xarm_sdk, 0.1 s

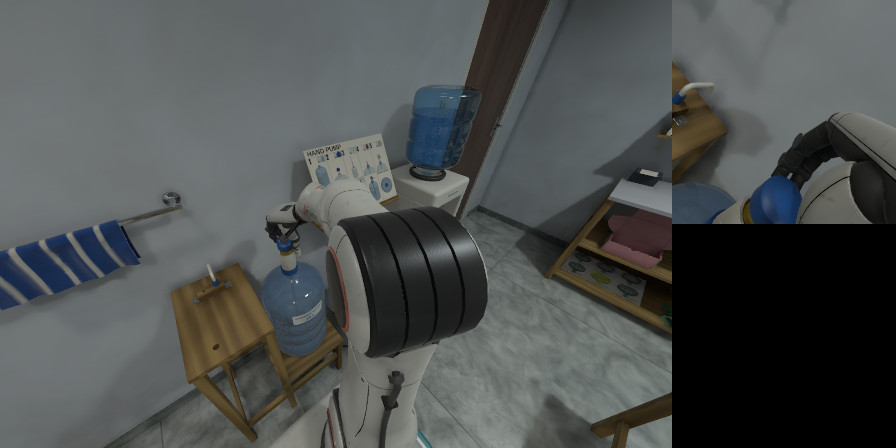R 601 -117 171, 19 -8 -98, 95 28 16, 48, tips 21 33 176, 34 103 178, 9 102 177, -14 61 79, -31 60 72. Base. Camera 11 103 698, 64 -48 -60, -60 -80 0
arm.set_servo_cartesian([601.0, -117.5, 170.5, 170.6, 7.5, 105.1])
arm.set_gripper_position(300)
arm.move_thumb(20.7, 33.4, 176.2)
arm.move_index(34.3, 103.5, 177.9)
arm.move_middle(9.1, 101.9, 177.4)
arm.move_ring(-14.3, 60.7, 79.1)
arm.move_little(-31.4, 59.7, 71.7)
base.move(0.0, 0.0, 0.0)

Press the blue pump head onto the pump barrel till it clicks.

arm.set_servo_cartesian([603.8, -119.0, 169.9, 171.0, 7.1, 105.1])
arm.set_gripper_position(207)
arm.move_thumb(25.3, 72.4, 164.2)
arm.move_index(31.5, 81.7, 172.5)
arm.move_middle(8.6, 82.9, 171.3)
arm.move_ring(-14.8, 60.3, 79.5)
arm.move_little(-30.8, 59.7, 71.7)
base.move(0.0, -0.1, 0.0)
